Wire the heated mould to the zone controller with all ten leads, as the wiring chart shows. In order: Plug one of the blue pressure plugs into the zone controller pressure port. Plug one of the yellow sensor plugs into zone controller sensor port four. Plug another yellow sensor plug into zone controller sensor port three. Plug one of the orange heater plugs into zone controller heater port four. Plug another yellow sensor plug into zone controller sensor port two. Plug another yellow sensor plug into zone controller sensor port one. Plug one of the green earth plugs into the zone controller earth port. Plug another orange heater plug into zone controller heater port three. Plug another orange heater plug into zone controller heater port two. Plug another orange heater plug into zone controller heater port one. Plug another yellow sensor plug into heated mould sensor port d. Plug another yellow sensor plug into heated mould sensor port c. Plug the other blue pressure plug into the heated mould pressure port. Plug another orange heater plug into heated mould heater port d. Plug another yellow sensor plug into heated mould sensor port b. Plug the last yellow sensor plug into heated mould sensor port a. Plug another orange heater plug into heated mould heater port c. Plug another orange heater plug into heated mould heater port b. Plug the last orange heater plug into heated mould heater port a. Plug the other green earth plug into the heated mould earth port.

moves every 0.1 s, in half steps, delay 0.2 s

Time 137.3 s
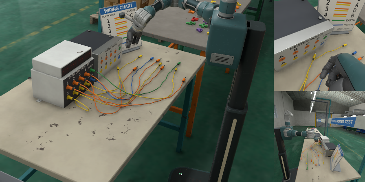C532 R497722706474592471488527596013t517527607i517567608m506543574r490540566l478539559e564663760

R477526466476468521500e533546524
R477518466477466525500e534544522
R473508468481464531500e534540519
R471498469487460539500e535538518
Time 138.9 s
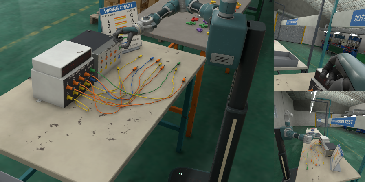C532 R491702671462572441434435463013t517527607i517567608m506543574r490540566l479539559e577670769

R566540492565432550500
R560554511568434547500e500476500
R554562529572436542500e504486504
R544568550575440539500e504482501
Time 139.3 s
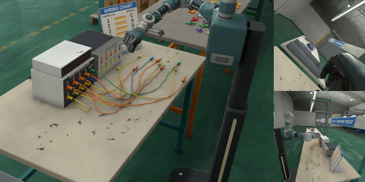C532 R504710670458581459490451413013t517527607i517567608m506543574r490540566l479539559e577663769

R532566569576442535500e501474499
R524562585578444529500e500476497
R514550598580446528500e501474499
R510544603581446523500e499476499
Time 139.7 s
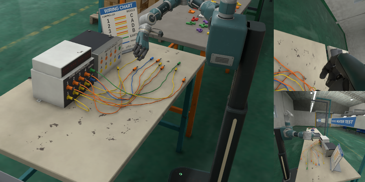C532 R511725685448584487537508407013t517527607i517567608m506543574r490540566l479539559e578659770

R511534606583444518500e494476495
R510522603583440512500e490476491
R513512594581434505500e485478487
R517502577579432498500e479476484
